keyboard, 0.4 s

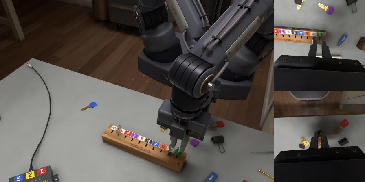R 171 567 536, 2 100 -1, 92 -2 -40, 7. L 98 524 380, -2 100 0, 89 1 -45, 14. Camera 609, -1 67 74, 100 1 0

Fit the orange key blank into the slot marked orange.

R> a17 r40 s10 k11 q29 l11 x7 L> d28 r36 w46 i9 j17
